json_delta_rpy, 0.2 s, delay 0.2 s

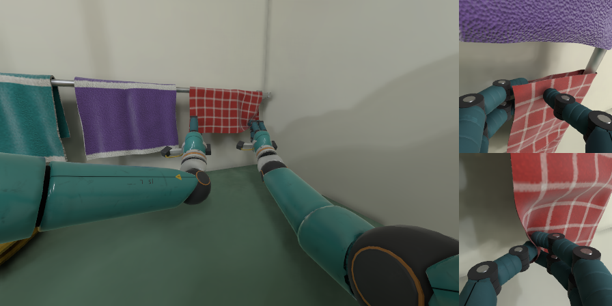R 749 -251 1046, 87 -8 48, -48 5 88, 0, tips 0 -5 146, 12 3 147, -12 3 147. L 710 -39 1051, 88 -7 46, -46 4 89, 16, tips 0 17 145, 12 -16 147, -12 -16 147. Base. Head -14 14. Camera 199 -23 1088, 94 -24 -24, -24 -97 0

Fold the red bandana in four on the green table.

{"left": {"position": {"x": -1.3, "y": -0.8, "z": -1.9}, "grip": 0.02, "thumb": {"thumb_x": 0.0, "thumb_y": -2.4, "thumb_z": 0.0}, "index": {"index_x": 0.0, "index_y": 2.9, "index_z": 0.0}, "middle": {"middle_x": 0.0, "middle_y": 2.9, "middle_z": 0.1}}}
